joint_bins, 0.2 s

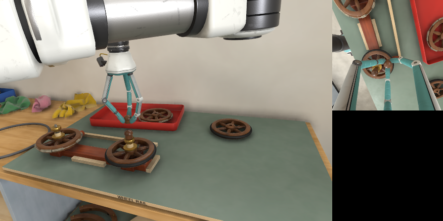R joints 95 48 -93 107 -88 89 -77, 465 -149 138, 0 0 -100, 72 -69 0, 16, tips 0 -13 198, 12 7 199, -13 8 199. Torso joints 380. Base. Camera -74 -492 415, 86 34 -38, 35 -94 -6

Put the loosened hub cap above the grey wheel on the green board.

123 146 127 122 123 125 184 2 128 128 128 128 128 128 128 128 128 128 128 128 128
